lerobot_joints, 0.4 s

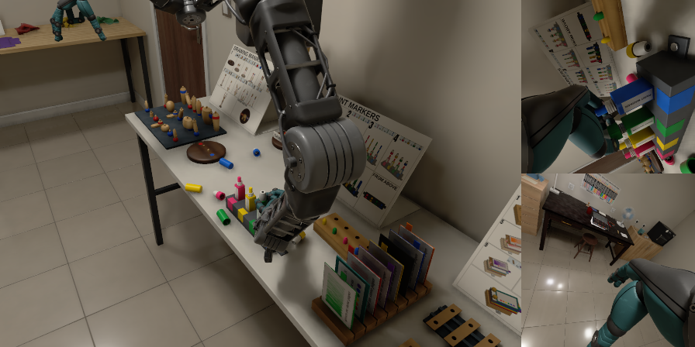R joints 45 36 -42 123 32 -101 52, 511 -141 1302, 0 0 -100, 100 0 0, 96, tips 15 -12 123, 23 106 124, 6 106 125, -10 40 66. L joints -27 47 -57 89 -37 46 -64, 15 87 918, 53 -82 -24, 84 54 3, 18, tips 16 -28 124, 24 -63 125, 6 -59 125, -10 -43 56. Torso joints 632. Base. Camera 53 982 1585, -2 -84 -54, -100 2 1
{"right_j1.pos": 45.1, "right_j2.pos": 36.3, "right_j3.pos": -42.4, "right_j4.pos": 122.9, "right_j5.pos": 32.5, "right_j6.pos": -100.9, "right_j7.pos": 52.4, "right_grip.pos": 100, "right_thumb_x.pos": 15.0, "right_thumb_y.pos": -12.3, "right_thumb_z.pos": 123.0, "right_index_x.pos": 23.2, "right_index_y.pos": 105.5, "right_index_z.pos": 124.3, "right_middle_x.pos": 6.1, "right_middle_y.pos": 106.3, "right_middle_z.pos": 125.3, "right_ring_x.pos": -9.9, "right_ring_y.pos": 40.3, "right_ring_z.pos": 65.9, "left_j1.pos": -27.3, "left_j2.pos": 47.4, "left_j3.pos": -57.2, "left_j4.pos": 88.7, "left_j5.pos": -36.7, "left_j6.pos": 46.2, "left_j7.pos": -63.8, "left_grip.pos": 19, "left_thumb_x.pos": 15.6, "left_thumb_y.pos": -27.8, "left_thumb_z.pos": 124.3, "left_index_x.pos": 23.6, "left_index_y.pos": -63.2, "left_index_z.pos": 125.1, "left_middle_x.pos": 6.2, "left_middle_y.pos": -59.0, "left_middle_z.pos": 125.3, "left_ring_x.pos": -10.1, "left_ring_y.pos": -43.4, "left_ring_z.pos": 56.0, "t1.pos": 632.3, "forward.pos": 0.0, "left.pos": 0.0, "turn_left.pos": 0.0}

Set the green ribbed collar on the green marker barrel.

{"right_j1.pos": 45.1, "right_j2.pos": 36.3, "right_j3.pos": -42.4, "right_j4.pos": 122.9, "right_j5.pos": 32.5, "right_j6.pos": -100.9, "right_j7.pos": 52.4, "right_grip.pos": 100, "right_thumb_x.pos": 14.9, "right_thumb_y.pos": -12.0, "right_thumb_z.pos": 123.1, "right_index_x.pos": 22.6, "right_index_y.pos": 105.6, "right_index_z.pos": 124.3, "right_middle_x.pos": 5.4, "right_middle_y.pos": 106.3, "right_middle_z.pos": 125.3, "right_ring_x.pos": -9.9, "right_ring_y.pos": 40.1, "right_ring_z.pos": 66.0, "left_j1.pos": -27.7, "left_j2.pos": 47.8, "left_j3.pos": -57.1, "left_j4.pos": 89.1, "left_j5.pos": -36.5, "left_j6.pos": 46.2, "left_j7.pos": -63.9, "left_grip.pos": 34, "left_thumb_x.pos": 15.5, "left_thumb_y.pos": -18.6, "left_thumb_z.pos": 124.0, "left_index_x.pos": 23.7, "left_index_y.pos": -72.7, "left_index_z.pos": 125.1, "left_middle_x.pos": 6.0, "left_middle_y.pos": -70.5, "left_middle_z.pos": 125.2, "left_ring_x.pos": -10.2, "left_ring_y.pos": -42.5, "left_ring_z.pos": 58.0, "t1.pos": 632.3, "forward.pos": 0.1, "left.pos": -0.1, "turn_left.pos": 0.0}
